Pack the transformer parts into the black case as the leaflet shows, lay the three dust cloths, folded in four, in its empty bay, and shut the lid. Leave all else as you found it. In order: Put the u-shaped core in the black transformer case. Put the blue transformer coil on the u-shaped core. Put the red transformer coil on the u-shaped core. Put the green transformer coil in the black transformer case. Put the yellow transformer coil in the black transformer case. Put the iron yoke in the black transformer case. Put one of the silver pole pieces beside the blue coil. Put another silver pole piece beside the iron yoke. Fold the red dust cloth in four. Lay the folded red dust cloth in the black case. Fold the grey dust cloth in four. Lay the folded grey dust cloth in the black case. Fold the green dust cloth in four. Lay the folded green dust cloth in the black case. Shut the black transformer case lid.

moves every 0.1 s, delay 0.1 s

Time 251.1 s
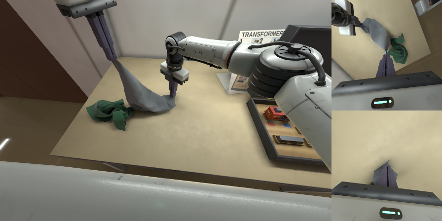C554 R509609355500600500570500429002e559531299 L453551343500600500452500413002e404487285 E506554

R510471497499507500500 L502497503500496500500
R512472497500508500500 L502497503500496500500e502503504
R514473497500509500500 L502497502500496500500e501505505
R515473497499509500500 L502497503500496500500
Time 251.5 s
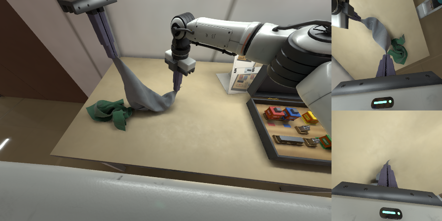C554 R514596354500600500562500421002e565523298 L454550344500600500457500410002e405488287 E506554

R516474496499509500500 L503497503500496500500
R517475495500509500500 L504497503500496500500
R518476496500509500500 L503497503500496500500
R519476496500509500500 L503497503500496500500
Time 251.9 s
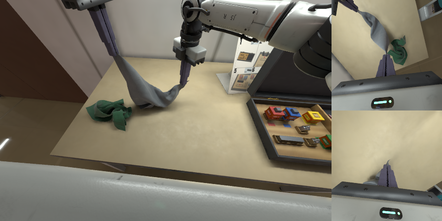C554 R521584352500600500550500414002e572517296 L455548345500600500463500407002e407487288 E506554

R519476496500509500500 L503497503500496500500
R520477495499508500500 L504496503500496500500
R521478495499508500500 L504497503500496500500
R521478496500509499500 L504497503500496500500
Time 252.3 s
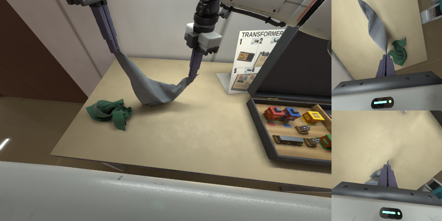C554 R530574350500600500539500408002e580512293 L456547347500600500468500405002e410487289 E506554

R521478496500509499500 L504496504500496500500
R521479495499509500500 L504496504500496500500
R521479495500509500500 L505497503500496500500
R522479496500509500500 L505497503500496500500
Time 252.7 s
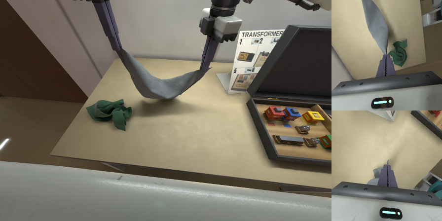C554 R540564348500600499526499403002e586507289 L458545348500600500474500403002e413487290 E506554

R523480496500508500500 L505496504500496500500
R524481496500508500500 L506496504500496500500
R524481495499508500500 L507496504500496500500
R524481496499508500500e510489490 L507496504501497500500
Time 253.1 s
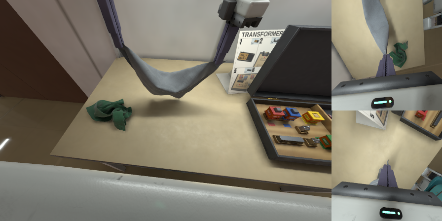C554 R550555346500600500513500401002e592504285 L461544350500600499480499402002e416486291 E506554

R525482496500508499500 L507497504501496500500
R525483496500508499500 L508497504500496500500
R525484496500508500500 L508496504500496500500
R524485497500508500500 L507496504500496500500
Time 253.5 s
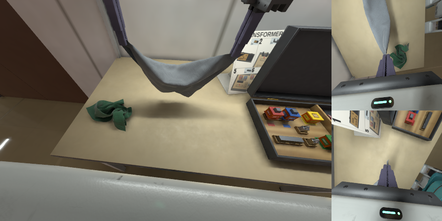C554 R561548344500600499501499400002e596501281 L464543352500600500485500401002e420486292 E506554

R521487497500507499500 L507497503500497500500
R517490497500505499500 L506498503500498500500
R513493498500504500500e503494494 L504498503500498500500
R507497499
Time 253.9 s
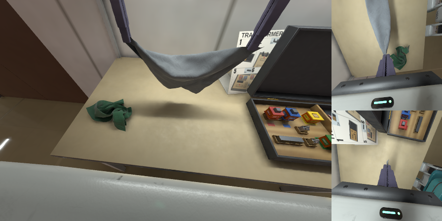C554 R569542343500600500492500400002e599499278 L467541353500600500489500401002e424486293 E506554

hold
L500500500
R500500500
hold
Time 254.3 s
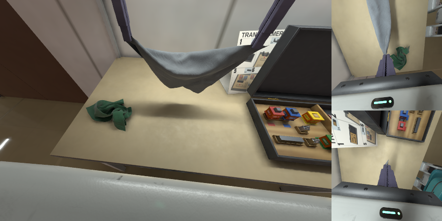C554 R571542343500600500490500400002e599498278 L467541353500600500490500400002e424486293 E506554

hold
hold
hold
R501506499 L500506498
R501513497 L499513497e495499498
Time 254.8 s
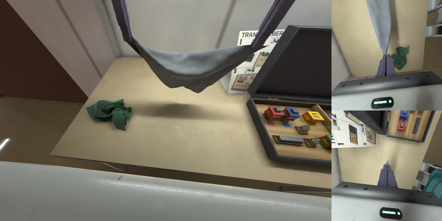C554 R571543343500600500491500400002e599499278 L467542353500600500490500401002e423486293 E506554

R501519494 L499519495
R502523492 L499522493
R502525491 L498524491
R501525490 L498524491
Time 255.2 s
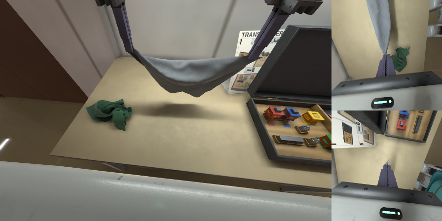C554 R571552339500600500491500400002e606503275 L467551350500600500490500401002e418487292 E506554

R500523489 L498523490
R500523488 L498523489e491502498
R500523487500501500500 L498523488e489505500
R500522486 L499522487e486510502
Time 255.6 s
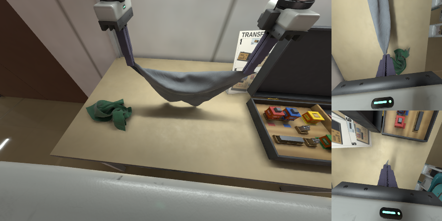C554 R571563334500600500490500400002e611507272 L466562345500600500490500400002e413489292 E506554

R499521485 L498521486e487509501
R498521483 L498520485
R498520483 L498520484
R498519482 L498520483
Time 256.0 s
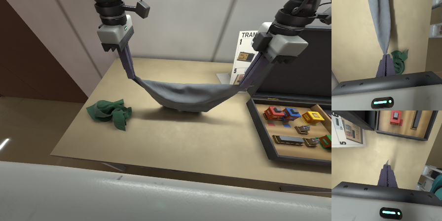C554 R571572327500600500490500401002e617511268 L465571339500600500490500401002e407493292 E506554

R498519482 L498519482
R498519482e509505490 L499518482
R498519482e508503490 L499518482
R498518481 L498518482
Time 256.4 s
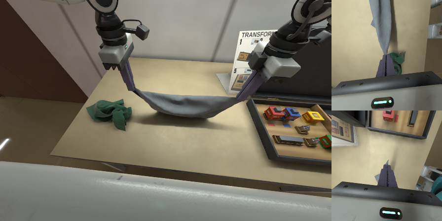C554 R570581319500600500490500401002e621513264 L465579331500600500490500400002e403494290 E506554

R498518481 L498517482
R498518481 L498517481e491510501
R498518481 L498517481e491511501
R498518481 L498517481
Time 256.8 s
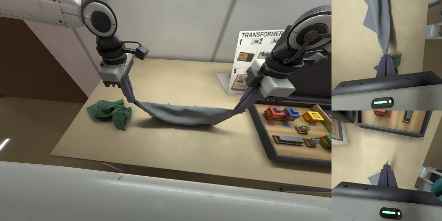C554 R569589310500600500490500401002e624517260 L464587322500600500490500401002e399498290 E506554

R499517480 L498517481
R499517480 L498517481
R498518480 L498516480e494508500
R498517480 L498516480e493514502
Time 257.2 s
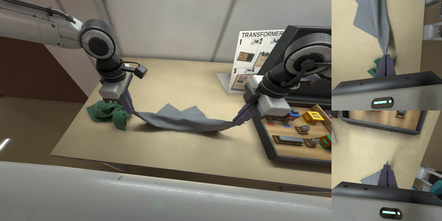C554 R568597301500600500490500401002e627520256 L463595314500600500490500401002e397501290 E506554

R498517481 L498516480
R498518481 L498515480
R498518481 L498515479
R498518481 L498515480
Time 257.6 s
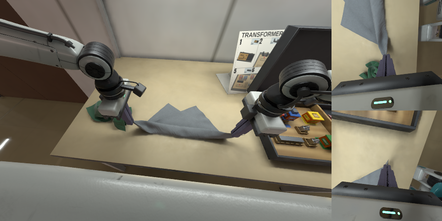C554 R567605293500600500490500401002e629524252 L462602304500600500490500400002e394505290 E506554

R498518483 L497514481e496510501
R499516486 L498512483e495514502
R499512489 L499509486e497511502
R499509491 L499506490
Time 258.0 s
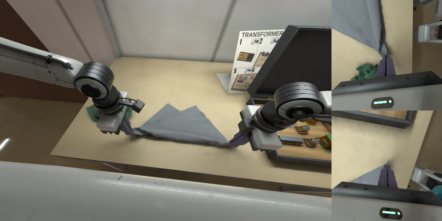C554 R567612286500600500490500401002e630527250 L461607297500600500490500400002e393509291 E506554

R499505495 L499503495
L500501498
hold
L500500500
hold
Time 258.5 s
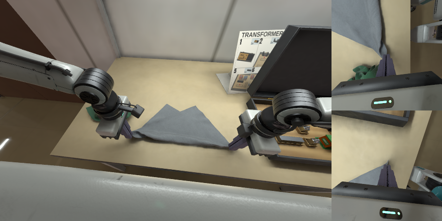C554 R566613285500600500490500401002e630527250 L461608295500600500490500401002e393510291 E506554

hold
R500500500500500500534
hold
hold
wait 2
